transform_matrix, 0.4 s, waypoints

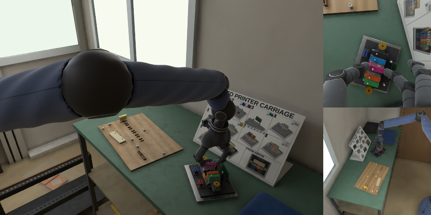R -109 -1068 100, 20 -5 -98, -7 -100 4, 67, tips 0 -31 177, 15 90 178, -15 28 180. Base. Camera -692 -567 736, 79 -39 -47, -45 -89 -1
matrix: 0.977 -0.074 0.199 -0.109 -0.065 -0.997 -0.052 -1.068 0.202 0.038 -0.979 0.100; gripper: 0.067; thumb: 0.000 -0.031 0.177; index: 0.015 0.090 0.178; middle: -0.015 0.028 0.180
base: 0.000 0.000 0.000

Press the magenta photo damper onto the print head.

matrix: 0.979 -0.065 0.193 -0.112 -0.057 -0.997 -0.050 -1.067 0.195 0.038 -0.980 0.095; gripper: 0.053; thumb: 0.000 -0.020 0.174; middle: -0.015 0.013 0.176
